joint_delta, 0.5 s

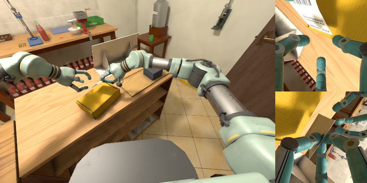R joints 84 16 -87 81 -82 43 152, 573 147 1031, 11 83 -55, 30 50 81, 0, tips 0 -8 146, 6 5 146, -6 4 146. L joints 103 60 -107 107 -102 52 -145, 569 250 1020, 46 -42 -79, -89 -13 -44, 44, tips 0 30 147, 26 -15 147, -26 -15 147. Torso joints 380. Base. Camera 105 -3 1415, 68 -7 -73, -9 -100 0

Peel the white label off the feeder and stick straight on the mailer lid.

R499503501501501501497501t500506496i493494495m507495495 L501498500501497501504501t500501500i500500500m500500500 B472582439
